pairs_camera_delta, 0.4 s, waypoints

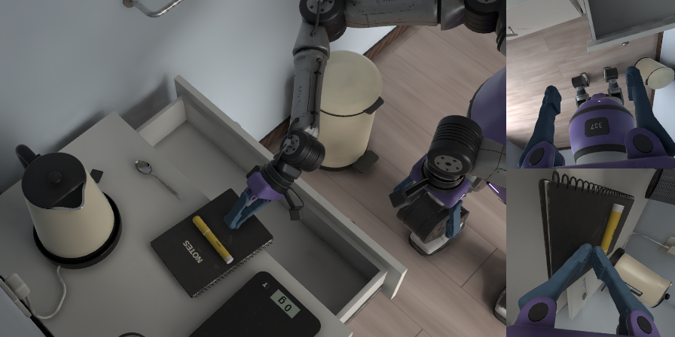R -41 108 1486, -66 68 32, -52 -11 -85, 0. L 303 70 1255, 1 50 87, -70 -61 36, 100. Camera 2169, -1 -50 -87

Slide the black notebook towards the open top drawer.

R: position x=+30 y=-28 z=+2 rotation rx=-4.8 ry=-6.6 rz=+4.1 | L: position x=+0 y=+0 z=+0
